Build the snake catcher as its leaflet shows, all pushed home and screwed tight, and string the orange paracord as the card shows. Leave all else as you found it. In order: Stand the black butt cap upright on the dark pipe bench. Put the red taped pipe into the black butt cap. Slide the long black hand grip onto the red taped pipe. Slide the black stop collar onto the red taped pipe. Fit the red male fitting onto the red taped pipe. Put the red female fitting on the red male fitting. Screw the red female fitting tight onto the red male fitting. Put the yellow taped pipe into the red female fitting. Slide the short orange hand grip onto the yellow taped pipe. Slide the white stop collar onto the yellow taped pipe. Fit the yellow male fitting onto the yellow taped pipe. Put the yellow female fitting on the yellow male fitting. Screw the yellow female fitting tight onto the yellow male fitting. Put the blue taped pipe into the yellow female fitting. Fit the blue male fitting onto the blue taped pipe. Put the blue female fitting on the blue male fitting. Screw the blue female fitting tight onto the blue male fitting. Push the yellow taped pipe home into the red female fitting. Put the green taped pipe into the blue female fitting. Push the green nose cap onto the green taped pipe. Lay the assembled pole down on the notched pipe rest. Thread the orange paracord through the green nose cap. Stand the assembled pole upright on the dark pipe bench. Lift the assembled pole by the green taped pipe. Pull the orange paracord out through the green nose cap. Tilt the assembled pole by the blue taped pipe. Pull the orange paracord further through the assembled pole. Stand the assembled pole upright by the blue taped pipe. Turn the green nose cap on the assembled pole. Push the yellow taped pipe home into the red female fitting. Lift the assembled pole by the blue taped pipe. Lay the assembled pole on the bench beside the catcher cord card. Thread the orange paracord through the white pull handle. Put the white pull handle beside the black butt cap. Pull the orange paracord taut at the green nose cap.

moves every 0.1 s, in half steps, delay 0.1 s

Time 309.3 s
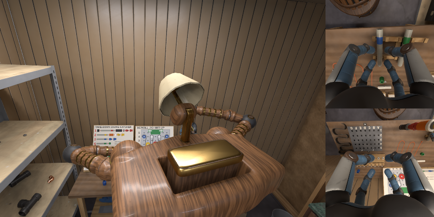C523 R561682518500600500424500565050t500465679i535500679m500535679r466500679e663623498 L457764489500600500434500425038t500530678i529500677m500472677r472500677e373661436

L500536500t500488495i483500492m500517492r517500492
L500536500t500500501i499500500m500501500r501500500
L501528497t500495498i492500496m500509496r508500496
L498522496t500507504i512500507m499487507r487499507
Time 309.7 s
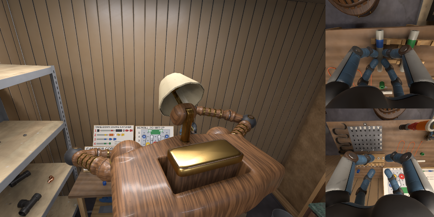C523 R561682518500600500424500565050t500465679i535500679m500535679r466500679e663623498 L457771489500600500433500425020t500523675i518500673m501483673r482501672e374665437

L498522496i512500506m499486506r484498508
Li514501507m498484508r482497511
Li505500502m499494503r488498506
Li499500499m499500500r499500500
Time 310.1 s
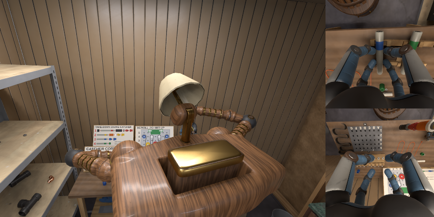C523 R561682517500600500424500565050t500465679i535500679m500535679r466500679e663623498 L457774489500600500434500425040t500529679i531500680m500469679r470500679e375667437

Lm500502499r503500499
Lt500495500i493500499m500508499r509500499
Lr507500499
Lt500495500m500506499r507500499
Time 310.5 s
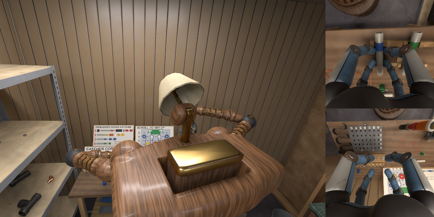C523 R561682517500600500424500565050t500465679i535500679m500535679r466500679e663623498 L457774489500600500433500425039t500529679i529500679m500470679r470500680e375667437

Lt500499499i498501499r504500498
Lt500496497i493501496m500507496r508500496
Lt500493497i490501495m499510495r511500495
Lt500493497r509499495
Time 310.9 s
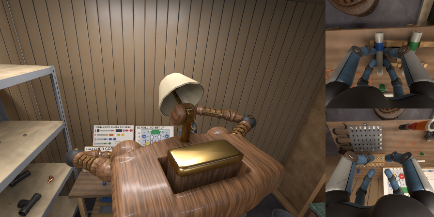C523 R561682518500600500424500565050t500465679i535500679m500535679r466500679e663623498 L457774489500600500433500425032t500526679i527500679m501474679r474501679e375667437

Lr509498496
hold
Lr508498497
Li491502496
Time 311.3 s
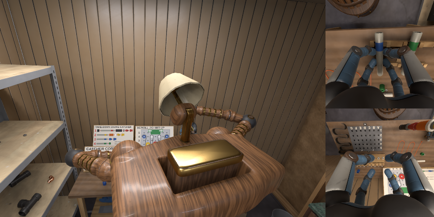C523 R561682518500600500424500565050t500465679i535500679m500535679r466500679e663623498 L457774489500600500433500425030t500525678i526499678m501475679r475501678e375667437

hold
hold
hold
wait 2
L501480497
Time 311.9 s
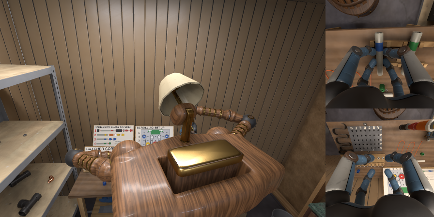C523 R561682518500600500424500565050t500465679i535500679m500535679r466500679e663623498 L457774489500600500433500425030t500525678i526499678m501475679r475501679e375667437

L501460497i491503496m497508496r508497496
L499434498e489458500
L500412500499498498500e490444502
L504400500495494494500e487446495
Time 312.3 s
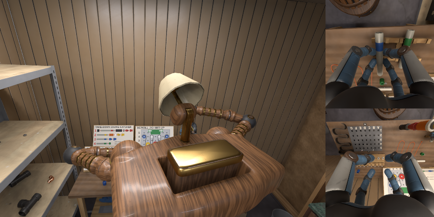C523 R561682518500600500424500565050t500465679i535500679m500535679r466500679e663623498 L457763489500600500434500425030t500525678i526499678m501475678r475501679e373662436

L511398500491490489500e491454495
L516398502486486482500e492464492
L521398502481480478500e493478490
L523398503475476474500e493490490
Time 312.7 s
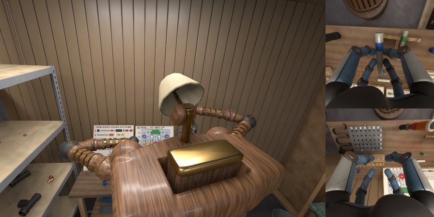C523 R561682518500600500424500565050t500465679i535500679m500535679r466500679e663623498 L460741489510599493441500419030t500525678i526499678m501475678r475501679e371651435

L526400504474474470500e497498493
L528400505473472468500e497502493
L530400504473472468500i491504496m497508497r508496497e498504495
L529402502473472468500e497508493
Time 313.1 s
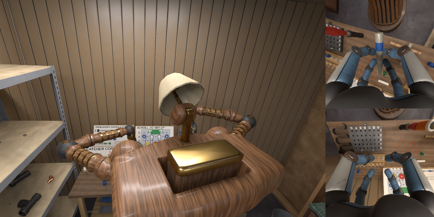C523 R561682518500600500424500565050t500465679i535500679m500535679r466500679e663623498 L467718490534592479458494410030t500525678i526499678m501475678r475501679e369649432

L529402502473472468500
L529402502473472468500
L529402502475472468500e499520492
L529402502475472468500e497518488
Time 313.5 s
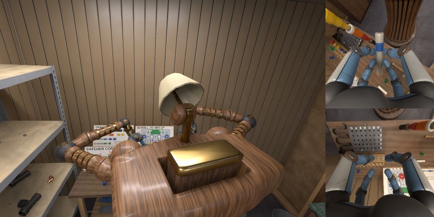C523 R561682518500600500424500565050t500465679i535500679m500535679r466500679e663623498 L474696490558576472475483405030t500525678i526499678m501475679r475500679e368650430

L530402500472472467500e497520488
L530402500472472467500e496522486
L530402500475470468500e494520481
L533402501475470468500e496526482
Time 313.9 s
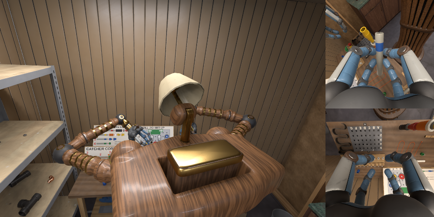C523 R561682518500600500424500565050t500465679i535500679m500535679r466500679e663623498 L482674491579555473490468406030t500525678i526499678m501475679r475500679e367652427

L538408501472470467500e502556486
L549420502471470465500e508582488
L560438502473470464500e519604494
L576460503473470464500e524600496
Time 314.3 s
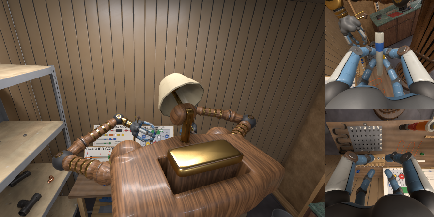C523 R561682517500600500424500565050t500465679i535500679m500535679r466500679e663623498 L492654492594531484502450413030t500525678i526499678m501475679r475500679e367661423

L589480504473470464500i491504496m496508496r508497496e522578495
L591498503475472469500
L580510504480474474500
L555518502487482480500
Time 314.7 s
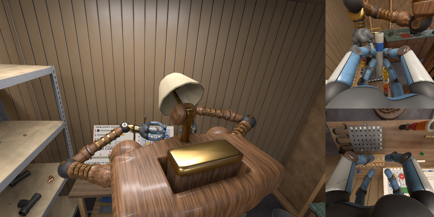C523 R561682517500600500424500565050t500465679i535500679m500535679r466500679e663623498 L512650493600507500505434425030t500525678i526500678m501475679r475500679e371676423

L528522499492490488500
L510516498
hold
hold
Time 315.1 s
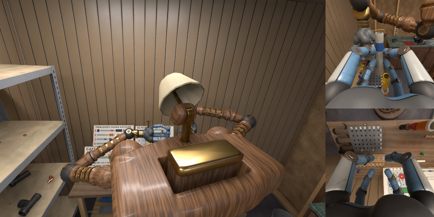C523 R561682518500600500424500565050t500465679i535500679m500535679r466500679e663623498 L518654494600500507505429429030t500525678i526500678m501475679r475500679e373684422

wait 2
L499500494
L499500487
L500500485
L500500485
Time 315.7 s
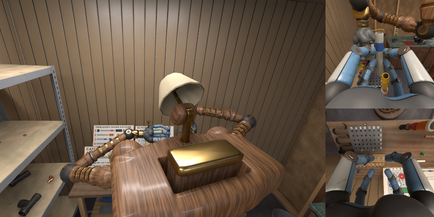C523 R561682518500600500424500565050t500465679i535500679m500535679r466500679e663623498 L518654493600500507505429429030t500525678i526500678m501475679r475500679e373684421

L501500487
L501500487
L500500485
L498498486
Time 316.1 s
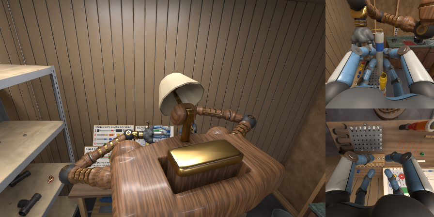C523 R561682517500600500424500565050t500465679i535500679m500535679r466500679e663623498 L518654491600500507505429429030t500525678i526500678m501475679r475500679e373684420

L498498486t501494497i491505496m495508496
L500500485
L499502487
L499506494e498504496
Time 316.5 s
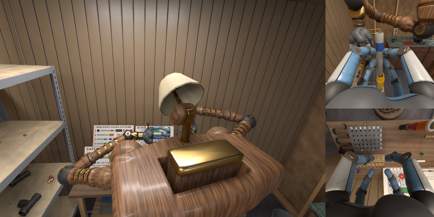C523 R561682518500600500424500565050t500465679i535500679m500535679r466500679e663623498 L518654488600500507505429429030t500525678i526500678m500475679r475500679e372684418

L500510496e502506499
L501510497e504510498
L501510497e504510498
L498510496e504510498
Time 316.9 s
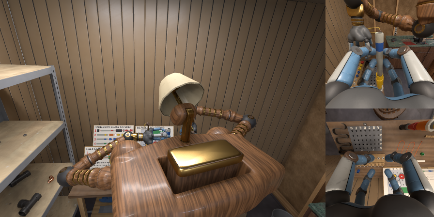C523 R561682518500600500424500565050t500465679i535500679m500535679r466500679e663623498 L518656487600500507505429429030t500525678i526500678m500475679r475500679e372685417

L498510496e504510498
L500510496e504508498
L501510497e504508498
L499506498e502506499
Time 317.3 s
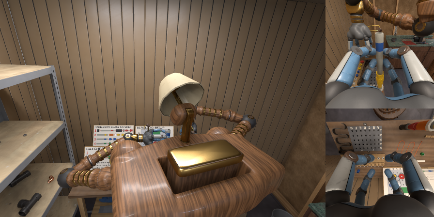C523 R561682518500600500424500565050t500465679i535500679m500535679r466500679e663623498 L518659487600500507505429429030t500525678i526500678m500475679r475500679e373687416

Le501502502
hold
hold
hold
hold
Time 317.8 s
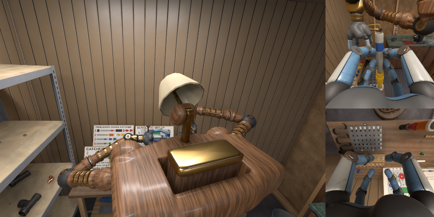C523 R561682518500600500424500565050t500465679i535500679m500535679r466500679e663623498 L518660488600500507505429429030t500525678i526500678m500475679r475500679e373688416

hold
L498500495
hold
L498498496
hold
Lt501495497i492504496m496507497r508496496
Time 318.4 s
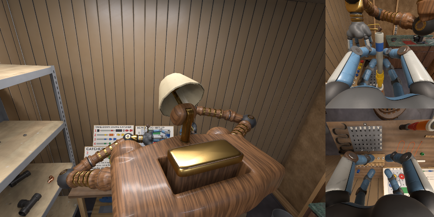C523 R561682517500600500424500565050t500465679i535500679m500535679r466500679e663623498 L517660487600500507505429429030t500525678i526500678m500475679r475500679e373688415

Lt500497498i496502498m498504498r504498498
L499498498502500499500t500500501i501500500m500499500r499500500
Lt500501500
Lt500502500i502500500m500499500r498500500
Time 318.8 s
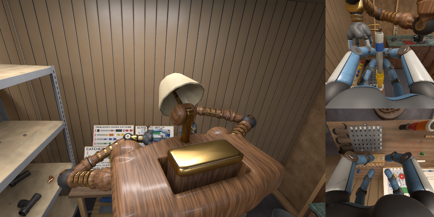C523 R561682518500600500424500565050t500465679i535500679m500535679r466500679e663623498 L517660488600500507505430429032t500526679i527499679m500473679r474500679e373688415

L500500496t500502500i502501500m500498500r498500500
Lt500503500i503501500m499497500r497500500
Lt500506500i506501500m499494500r494499500
Lt500505500i504501500r495499500
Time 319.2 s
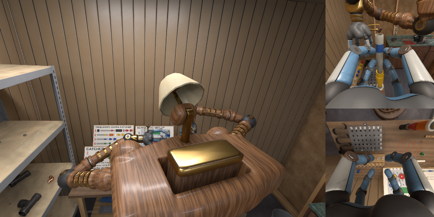C523 R561682518500600500424500565050t500465679i535500679m500535679r466500679e663623498 L517660487600500507505430429038t500528679i529500679m500471679r471501679e373688415

Lm500497500
Lr499500500
hold
L498498496
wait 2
L488500497
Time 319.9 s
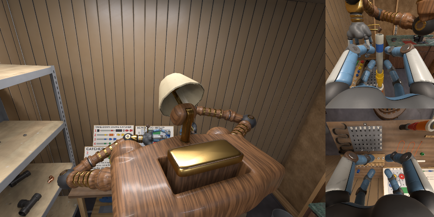C523 R561682518500600500424500565050t500465679i535500679m500535679r466500679e663623498 L517660487600500507505430429046t500533679i533500679m500467679r467500679e373688415

L472500495
L448500492
L423502490501502502500e489508446
L409514492504504509500e486494449
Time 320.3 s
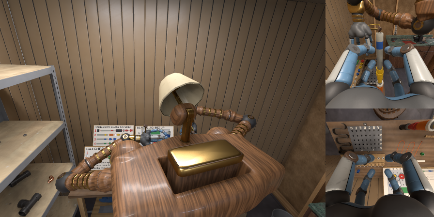C523 R562682518500600500424500565050t500465679i535500679m500535679r466500679e663623498 L511660487600500507505430429046t500533679i533500679m500467679r467500679e372691409

L408528495507510516500e486486463
L411544498511514524500e486474482
L417554500513516529500e483462497
L419558501514518531500e481454506
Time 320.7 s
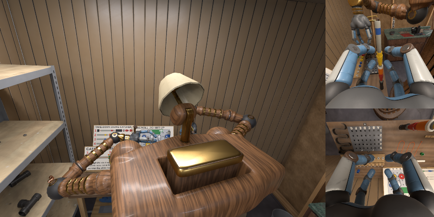C523 R561682517500600500424500565050t500465679i535500679m500535679r466500679e663623498 L491667486599510502508434425046t500533679i533500679m500467679r467500679e369688399

L422560502515520533500e482450513
L423562499515520535500e483448516
L423562499515520535500
L423560499515518535500
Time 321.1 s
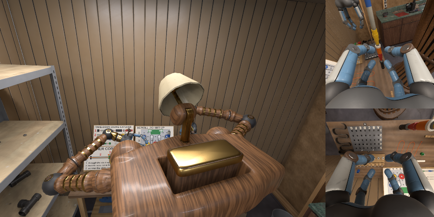C523 R561682518500600500424500565050t500465679i535500679m500535679r466500679e663623498 L473681486594533491511446417046t500533679i533500679m500467679r467500679e365679399

L421560500515518535500
L421562500516518537500e489450514
L424562501514518537500e489450514
L424562501514518536500e492460512
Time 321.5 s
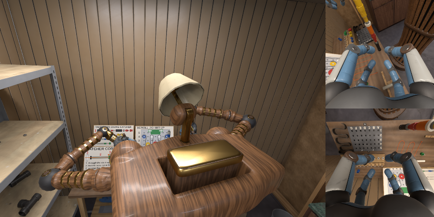C523 R561682517500600500424500565050t500465679i535500679m500535679r466500679e663623498 L455696487582556485512459409046t500533679i533500679m500467679r467500679e362671400

L423562499515518535500e494468507
L425562498515518535500e494466505
L423562499516518537500
L423562499516518537500
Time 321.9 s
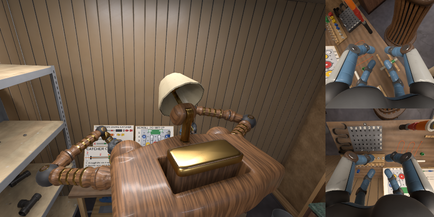C523 R561682517500600500424500565050t500465679i535500679m500535679r466500679e663623498 L438710487563575483507472404046t500533679i533500679m500467679r467500679e361664399

L423562499515518535500
L425564498515518535500e496478495
L425562498516518537500
L424562497516518537500
